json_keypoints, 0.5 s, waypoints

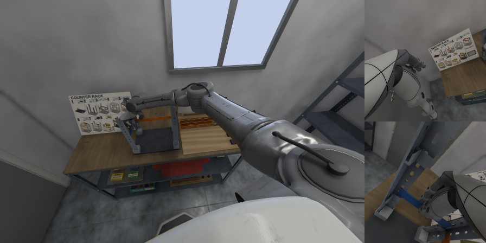R 712 86 996, 1 3 -100, 20 98 4, 0, tips 17 42 134, 25 57 136, 6 57 134, -12 55 131. L 537 443 1433, 0 0 -100, -100 0 0, 104, tips 9 10 133, 25 -112 135, 7 -113 135, -11 -113 131. Base. Head -23 47. Camera 130 -28 1600, 63 -27 -73, -39 -92 0
{"right": {"points": [711.2, 81.6, 1116.1, 710.4, 76.0, 995.8, 714.5, 95.6, 996.5], "thumb": [17.2, 42.1, 133.7], "index": [25.4, 56.8, 135.7], "middle": [6.4, 56.7, 134.3], "ring": [-11.6, 55.4, 131.1]}, "left": {"points": [536.8, 442.7, 1553.4, 474.7, 442.6, 1433.5, 598.4, 442.6, 1433.2], "thumb": [8.8, 9.9, 133.1], "index": [24.9, -112.5, 134.8], "middle": [6.5, -112.6, 135.3], "ring": [-11.3, -113.2, 131.3]}, "base": [0.0, 0.0, 0.000], "head": [-0.398, 0.819]}

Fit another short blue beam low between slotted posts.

{"right": {"points": [710.8, 78.8, 1099.2, 710.2, 73.2, 978.9, 714.3, 92.7, 979.6], "thumb": [16.2, 55.3, 128.8], "index": [23.4, 48.7, 132.7], "middle": [6.2, 54.0, 132.8], "ring": [-11.6, 54.6, 130.1]}, "left": {"points": [536.9, 442.6, 1553.3, 474.8, 442.6, 1433.4, 598.5, 442.6, 1433.2]}, "base": [0.1, 0.1, 0.000], "head": [-0.400, 0.820]}
